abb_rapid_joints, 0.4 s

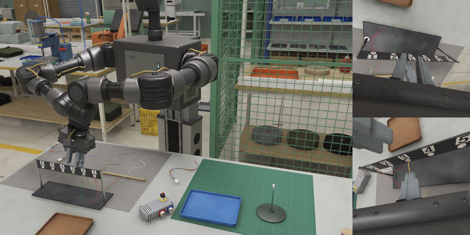R joints 83 26 -108 120 -34 -48 -35, 510 -24 902, 53 48 -70, 37 -87 -31, 0. L joints 93 13 -94 89 -69 2 4, 557 10 963, 9 -30 -95, 27 -91 31, 22. Torso joints 741. Base. Camera 1154 894 1537, -75 -54 -38, -58 82 -3
T_ROB_R: MoveAbsJ [82.7,25.6,-108.2,120.4,-33.8,-47.5,-35.4], vmax, fine, tool0;
T_ROB_R: g_MoveTo 0.0;
T_ROB_L: MoveAbsJ [93.1,12.7,-93.6,89.4,-69.0,2.0,3.9], vmax, fine, tool0;
T_ROB_L: g_MoveTo 22.0;
Set_torso [741.0];
Set_base [0.0,0.0,0.0];

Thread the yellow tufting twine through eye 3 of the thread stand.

T_ROB_R: MoveAbsJ [82.4,24.9,-107.7,117.3,-33.0,-45.6,-37.1], vmax, fine, tool0;
T_ROB_R: g_MoveTo 0.1;
T_ROB_L: MoveAbsJ [89.8,10.8,-95.3,86.1,-66.5,-0.4,1.7], vmax, fine, tool0;
